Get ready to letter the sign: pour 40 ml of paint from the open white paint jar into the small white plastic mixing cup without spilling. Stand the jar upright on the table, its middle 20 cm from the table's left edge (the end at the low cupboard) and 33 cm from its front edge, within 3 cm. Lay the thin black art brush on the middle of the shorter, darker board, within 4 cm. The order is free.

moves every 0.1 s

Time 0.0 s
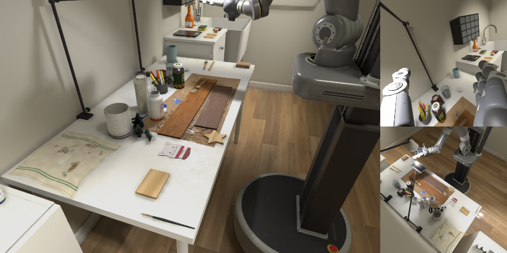C534 R532547596443507582579532553152t500408676i530590678m500590678r470590678e604460497

hold
R500502500
R500507500e500507500
R500514500e501515499
R500520500e500520500
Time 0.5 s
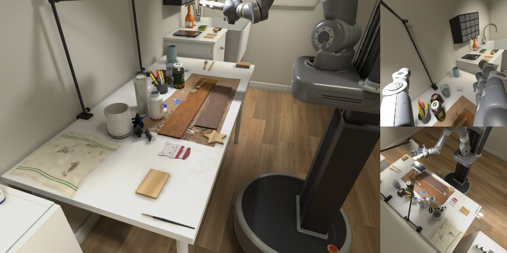C534 R532552596443507582579532553152t500408676i530590678m500590678r470590678e604463497

R500525500e497522504
R500525500e497522504
R500521500e500520501
R501518500e501519499
R501518500e501519499
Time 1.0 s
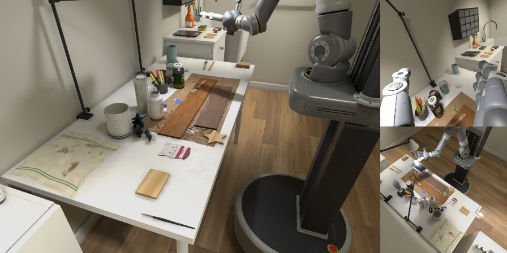C534 R532565596443507582579532553152t500408676i530590678m500590678r470590678e603475499

R500519500e501519499
R500520500e500520500
R500520500e500520500
R500519500e500520499
R500518500e501519498
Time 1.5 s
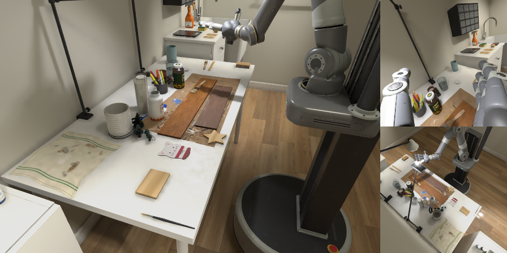C534 R532576596443507582579532553152t500408676i530590678m500590678r470590678e603486499

R500514500e503518495
R500507500e503511495
hold
hold
hold
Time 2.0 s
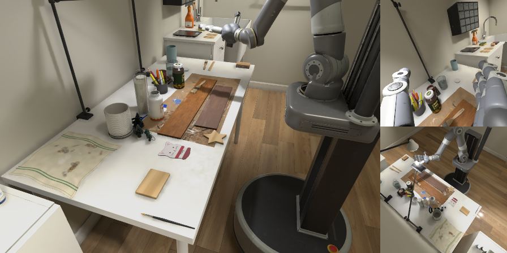C534 R532578596443507582579532553152t500408676i530590678m500590678r470590678e604491497

hold
Rt500501500i500499500m500499500r500499500
R497502496500499499500t500509500i500491500m500491500r500491500
R493505491500498499500t500512500i500488500m500488500r500488500
R487509482501496498500t500510499i500489499m500489499r500489499
R481513475501493497500t500508499i500490499m500490499r500490499
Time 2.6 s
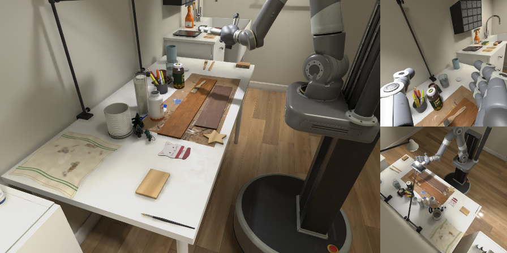C534 R529580592440508580577531555136t500419676i530578678m500578678r470578678e603491497

R476516468501492496500t500507500i500489500m500489500r500489500
R473517464502491495500t500507500i500488500m500488500r500488500
R472518462502490495500t500507500i500495500m500495500r500495500
R471519462502490495500t500507499i500495500m500495500r500495500
R471519462502490495500t500508499
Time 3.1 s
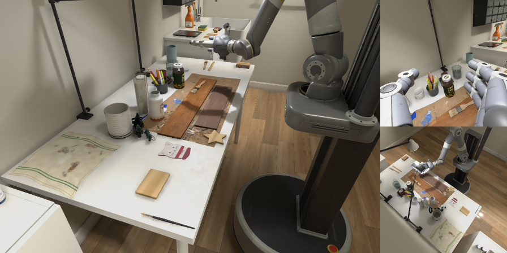C534 R513590572428511569569522569113t500429676i530565678m500565678r470565678e597493499

R471518461501490495500t500503500i500495500m500495500r500495500
R472519462501490495500i500499500m500499500r500499500
R472518462502490495500t500503500i500498500m500498500r500498500
R471519462502490495500t500514500i500493500m500493500r500493500
R472518462501490495500t500503500i500501500m500501500r500501500
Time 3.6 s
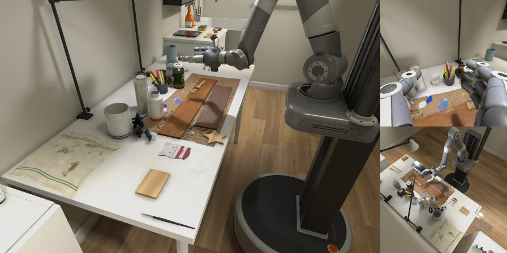C534 R497601550418517555557513581100t500436676i530560678m500560678r470560678e587497501

R472518462501490494500
R472518462501490494500
R471518462501490495500
R471519463501490495500
R471518463502490495500
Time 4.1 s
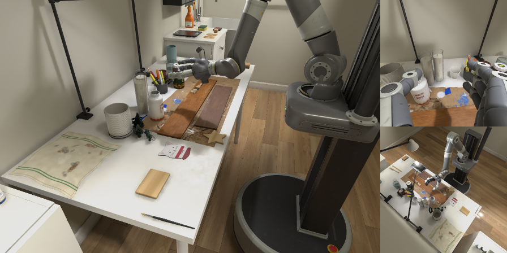C534 R482610531412523541543506590103t500436676i530562678m500562678r470562678e577502500

R472517463502490495500
R475515466501491495500
R480513472501492496500
R486509481500495497500
R492506489500497498500
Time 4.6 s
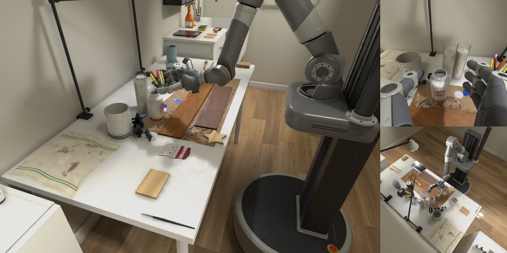C534 R468619512408530526528500596103t500436676i530562678m500562678r470562678e568507499

R497503495
R499500498500499500500
hold
hold
R498504502t500503500i500496500m500496500r500496500
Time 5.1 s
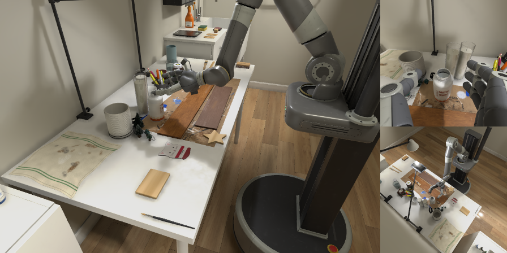C534 R467620510408531525526500597103t500436676i530562678m500562678r470562678e568507499

R495511502t500506500
R490521503t500502500i500497500m500497500r500497500
R486529504t500507500i500496500m500496500r500496500
R485532505t500515499i500492500m500492500r500492500
R487533504t500500499i500499500m500499500r500499500
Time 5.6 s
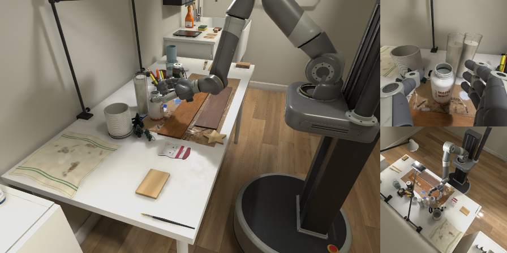C534 R461632512408531525526500597088t500444676i530556678m500556678r470556678e558518504

R491532502t500495500i500503500m500503500r500503500e478529508
R495529501e482526506
R497522501e488520505
R499514501
R500506500
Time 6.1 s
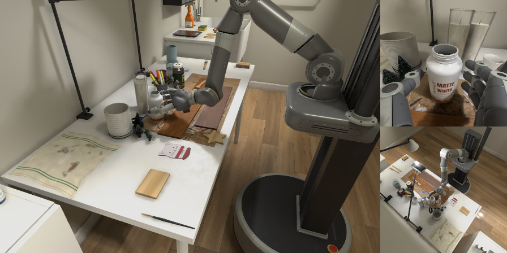C534 R458646513408531525526500597095t500440676i530558678m500558678r470558678e549531507

hold
hold
Rt500509500i500491500m500491500r500491500
R500500500t500513500i500488500m500488500r500488500
Rt500511500i500488500m500488500r500488500
Rt500511500i500488500m500488500r500488500
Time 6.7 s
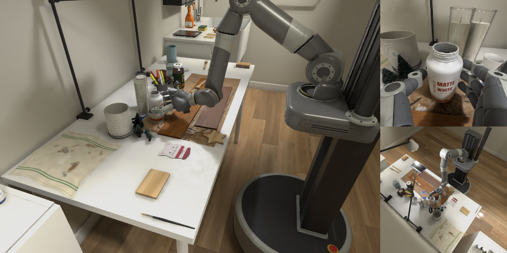C534 R458647513408531525526500597078t500448676i530549678m500549678r470549678e549531507

Rt500511500i500488500m500488500r500488500
Rt500499500i500488500m500501500r500488500
Rt500511498i500497499m500495499r500496499
Rt500525494i500493498m500489498r500492498
Rt500536491i500488497m500484497r500488497
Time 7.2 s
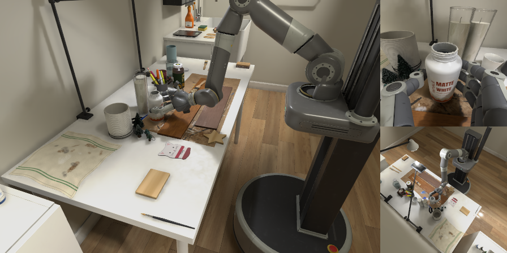C534 R458647513408531525526500597068t500453676i530542678m500543678r470542678e549531507

Rt500533491i500486497r500486497
Rt500533492i500484497m500481497r500483497
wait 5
R500499502
hold
hold
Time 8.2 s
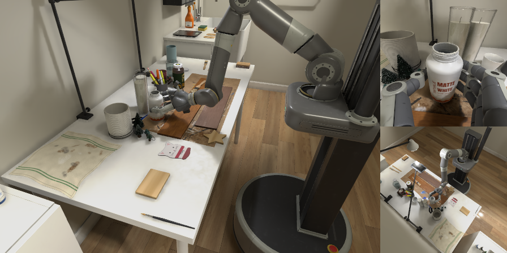C534 R458647513408531525526500597066t500454675i530542678m500544678r470542678e549531508

hold
R502494499
R504487500
R505479508500500499500
R506475518499501497500
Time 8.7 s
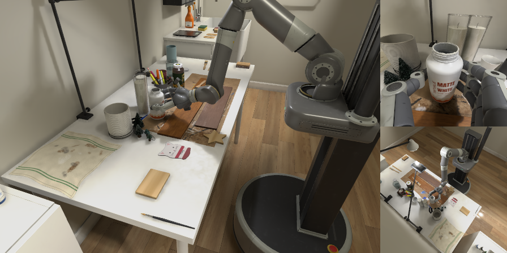C534 R459642514409532525526500596066t500454675i530542678m500544678r470542678e553526507

R506483535498502493500
R505493548497503490500
R505498554497503490500
R505498554497503489500
R505497554497503488500
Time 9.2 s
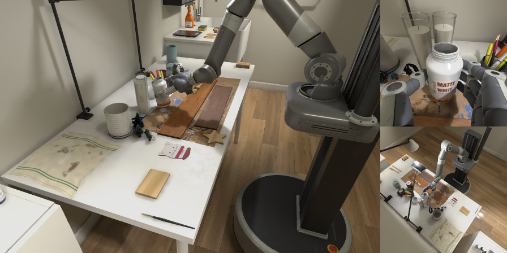C534 R462639540417549527531500595066t500454675i530542678m500544678r470542678e564517511

R504496552497503487500
R501495544496503485500
R499494533495502484500
R497493522496501484500
R496493515496501484500
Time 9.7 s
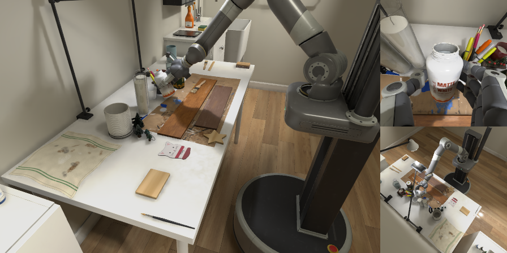C534 R462637562436572525534498594066t500455676i530542678m500544678r470542678e569516516

R494492507495501485500
R493492502495501485500
R494493501496500486500
R494494501496500487500e489512503
R496495501497500491500
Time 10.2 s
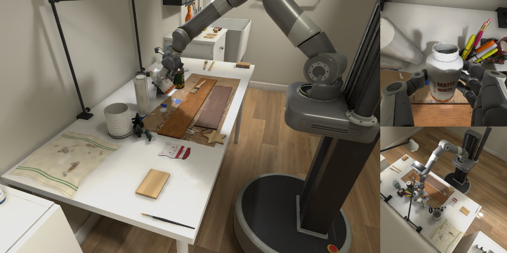C534 R459635564459589519534496594066t500455676i530542678m500544678r470542678e565521518

R498496500498500495500
R500497499499500497500
hold
hold
hold
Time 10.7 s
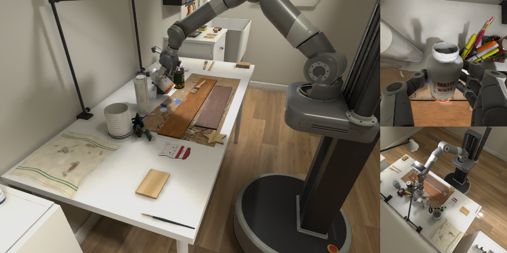C534 R459634564464592517534496594066t500455676i530542678m500544678r470542678e563523518

R500498499
hold
R500498499
R500498499
hold
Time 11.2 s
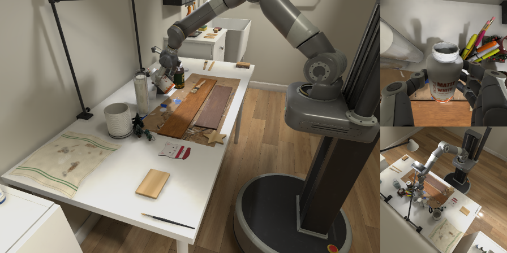C534 R458634564464592517534496594066t500455676i530542678m500544678r470542678e563523518

hold
hold
hold
hold
hold
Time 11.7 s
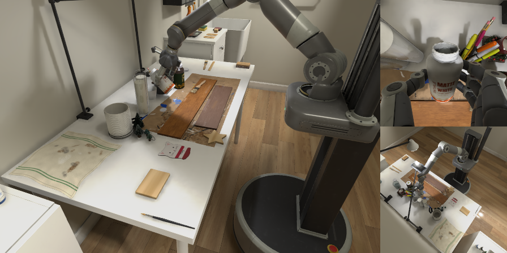C534 R458634564464592517534496594066t500455676i530542678m500544678r470542678e563523518

hold
hold
hold
hold
hold
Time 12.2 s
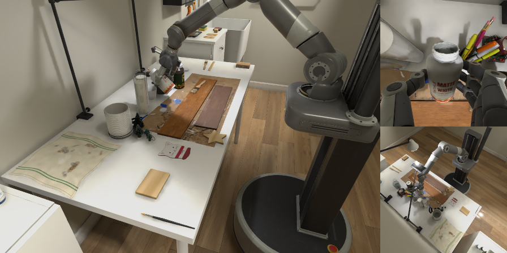C534 R458634564464592517534496594066t500455676i530542678m500544678r470542678e563523518

hold
R501500500500500498500
R502503500499500496500
R501508500498500493500
R501511501497500491500
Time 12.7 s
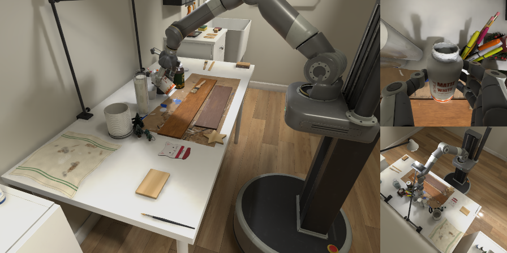C534 R459636564469594515534496594066t500455676i530542678m500544678r470542678e560526518

R500510500496500489500
R501507500496500488500
R500502500497500489500
R500499500497500490500
R501497500498500492500
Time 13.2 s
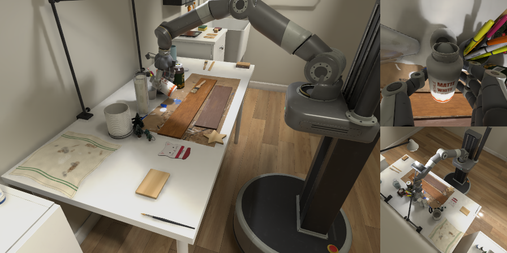C534 R459640564490599509533495594066t500455676i530542678m500544678r470542678e551539518

R500497499499500495500
hold
hold
hold
hold
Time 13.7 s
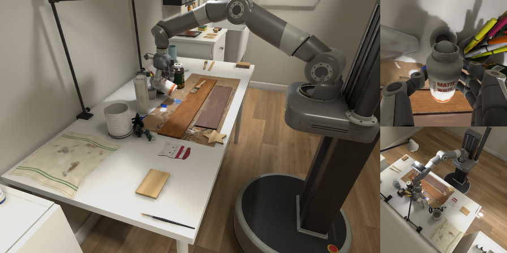C534 R459640564494600508533495594066t500455676i530542678m500544678r470542678e549542518

hold
hold
hold
hold
hold
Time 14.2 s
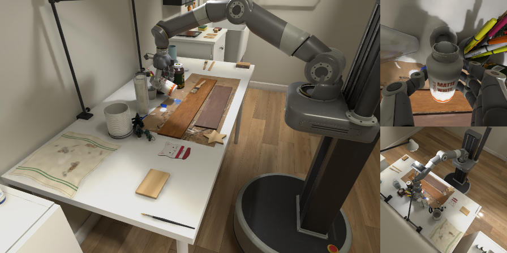C534 R459640564494600508533495594066t500455676i530542678m500544678r470542678e549542518

hold
R501498500499500499500
hold
hold
hold
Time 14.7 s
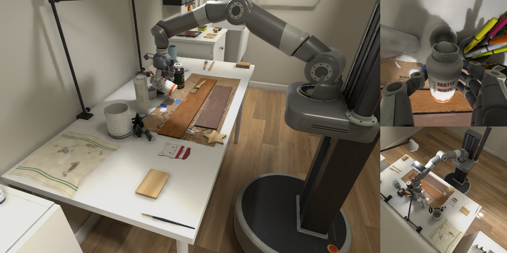C534 R460640564495600507532495594066t500455676i530542678m500544678r470542678e548542518

hold
hold
hold
hold
hold
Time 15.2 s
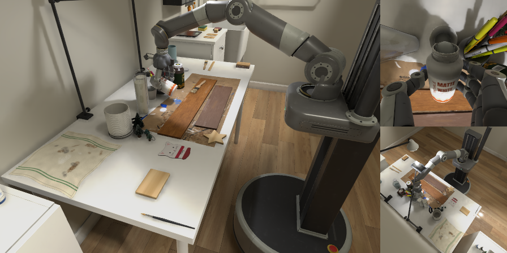C534 R460640564495600507533495594066t500455676i530542678m500544678r470542678e548542518

hold
hold
hold
hold
hold
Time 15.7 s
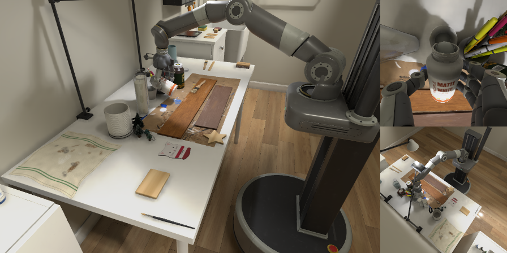C534 R460640564495600507533495594066t500455676i530542678m500544678r470542678e548542518

hold
hold
hold
hold
hold
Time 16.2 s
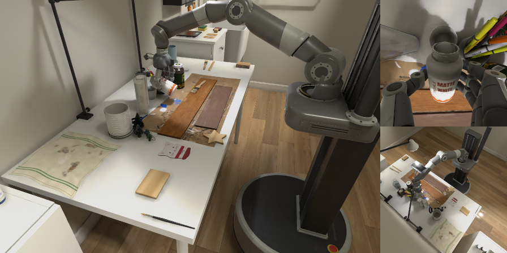C534 R460640564495600507533495594066t500455676i530542678m500544678r470542678e548542518

hold
hold
hold
hold
hold
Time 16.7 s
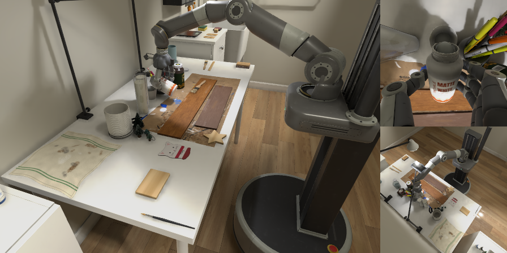C534 R460640564495600507533495594066t500455676i530542678m500544678r470542678e548542518

hold
hold
hold
hold
hold
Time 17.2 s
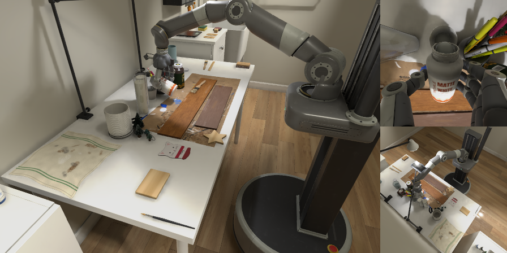C534 R460640564495600507533495594066t500455676i530542678m500544678r470542678e548542518

hold
hold
hold
hold
hold
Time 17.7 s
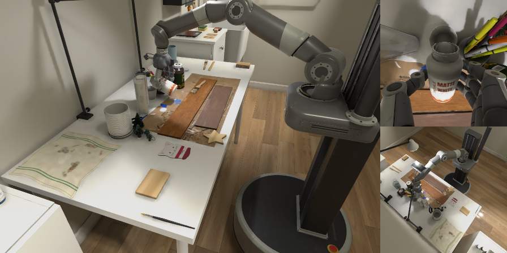C534 R460640564495600507533495594066t500455676i530542678m500544678r470542678e548542518

hold
R500498500501500502500
R500498500501500504500
R501497500502500506500
R501497500503500509500
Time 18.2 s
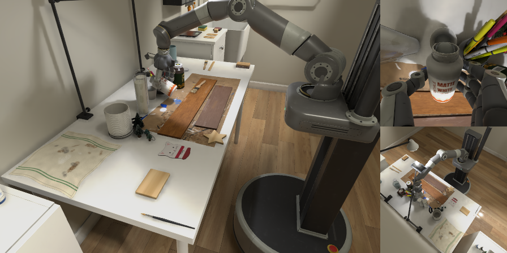C534 R459640564489599509533495594066t500455676i530542678m500544678r470542678e551538518

R503498499504500512500
R506498498505500514500
R512497496504500513500
R517496494503500511500
R520496493502500509500
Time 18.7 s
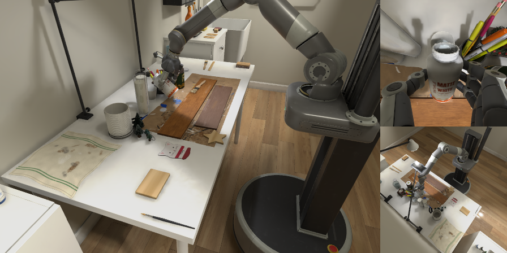C534 R463640563466593517534496594066t500455676i530542678m500544678r470542678e563523518

R521496492502500507500
R517497494502500505500
R512498497
R506499498500500501500
R502498499
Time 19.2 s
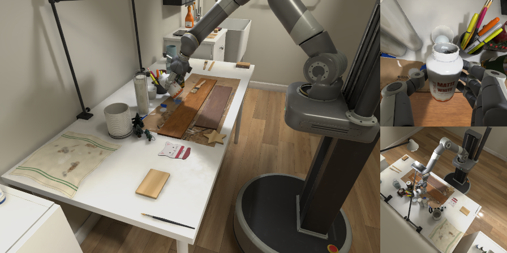C534 R471639561458589519534496594066t500455676i530542678m500544678r470542678e570515516

hold
hold
hold
hold
hold
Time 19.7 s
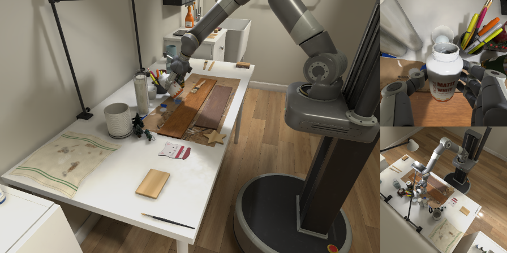C534 R471639560458589519534496594066t500455676i530542678m500544678r470542678e570515516

hold
hold
hold
hold
hold
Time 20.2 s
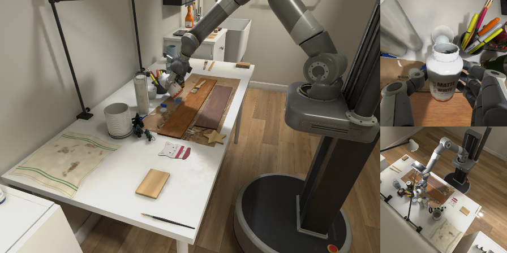C534 R471639560458589519534496594066t500455676i530542678m500544678r470542678e570515516

hold
R497499501499500498500
R493499502499500496500e494508505
R486500504498500494500
R481501506497501491500
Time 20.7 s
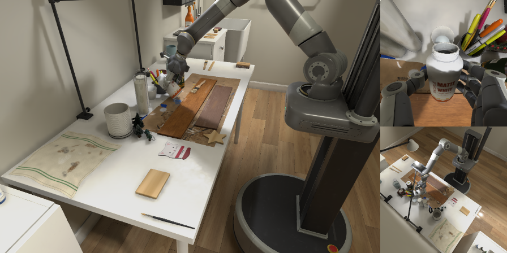C534 R468640562463591517534496594066t500455676i530542678m500544678r470542678e567519518

R480501506496500488500
R482500505496500488500
R488498504497500488500
R493497502497500489500
R496496501497500490500
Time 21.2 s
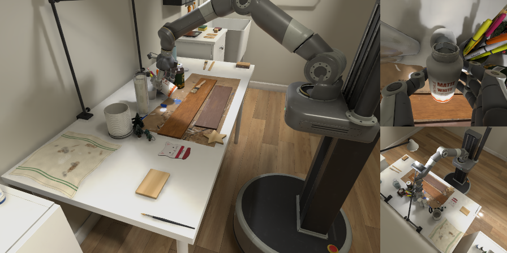C534 R460641564485598510533495594066t500455676i530542678m500544678r470542678e553535519

R498496501497500491500
R499497500498500493500
R500498499499500495500
hold
hold
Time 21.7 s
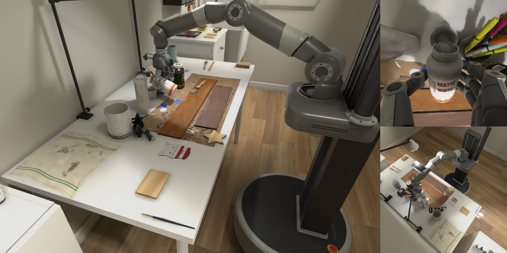C534 R459640564496600507533495594066t500455676i530542678m500544678r470542678e548544518

hold
hold
hold
hold
hold
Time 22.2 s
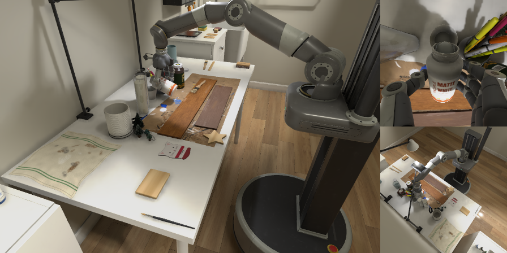C534 R460640564496600507533495594066t500455676i530542678m500544678r470542678e548544518

hold
hold
hold
R500498500500500502500
R500498500501500504500
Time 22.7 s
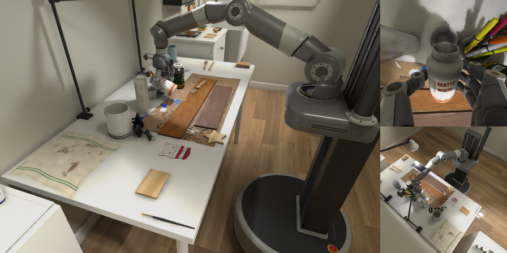C534 R459640564495600507533495594066t500455676i530542678m500544678r470542678e548543518

R501498500502500507500
R501499500504500511500
R502498500505500515500
R503497498505500517500
R505497498505500518500
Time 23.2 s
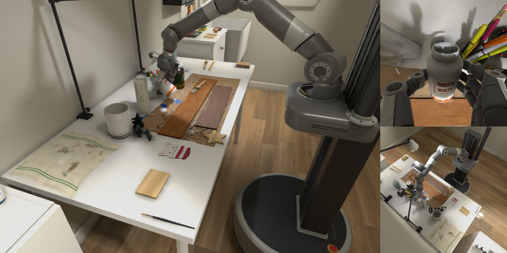C534 R459640564472595515534495594066t500455676i530542678m500544678r470542678e558529518

R506497497505500518500
R508497497506500517500
R508497496506500517500
R508497492505500518500
R508496487505499518500
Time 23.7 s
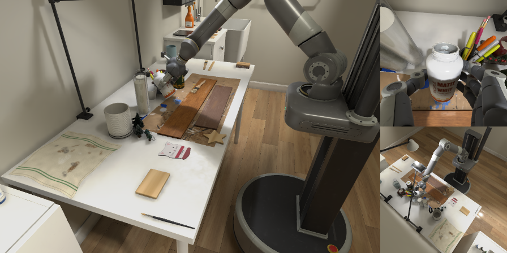C534 R462639562442578524535497594066t500455676i530542678m500544678r470542678e568517516

R507493475505497517500
R505490461504496515500e498488480
R502488454503496511500e497488477
R500488450501495508500e499489479
R500488449500494506500
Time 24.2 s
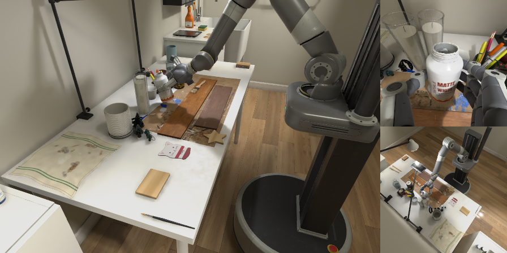C534 R464634541423559523529500596066t500455676i530542678m500544678r470542678e568510506

R499487448501494504500
R498487448501495504500
R498488448500495504500
R499489449500494504500
R499489449500494504500
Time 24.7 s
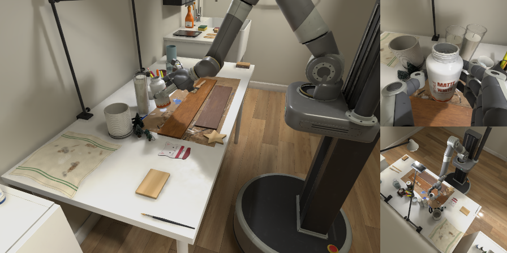C534 R463628512416552516519501598066t500455676i530542678m500544678r470542678e568505495

R498489448500494504500
R497491447500494504500
R496493448500495504500e494499480
R495494448500495504500e492501479
R494497448500494504500e490504482
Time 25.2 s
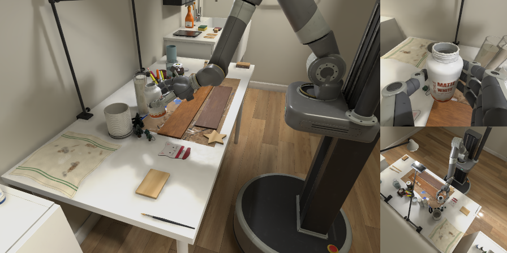C534 R461624482411545507509501600066t500455676i530542678m500544678r470542678e566504484

R493500449500494504500
R491503449500494504500
R489505448500494504500
R487510451500495504500
R485515453500495504500
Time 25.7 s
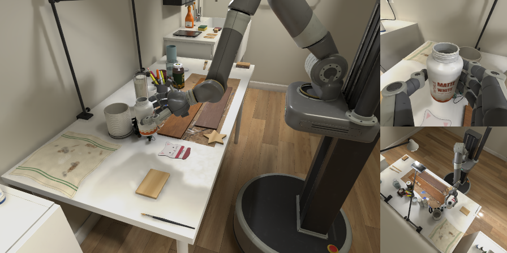C534 R455627454408539497498501600066t500455675i530542678m500544678r470542678e556510475

R483520455500495503500
R482522458500495503500
R482521461500496504500
R484519465500496503500
R488515475500497502500
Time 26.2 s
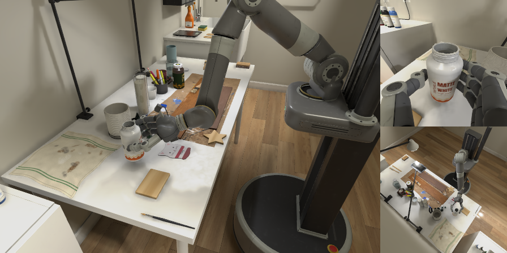C534 R445639430406533490490501599066t500455676i530542678m500544678r470542678e542527467

R492511485500498501500e490516490
R494511492e493513492
R494511495500499501500
R496510498
R497507500
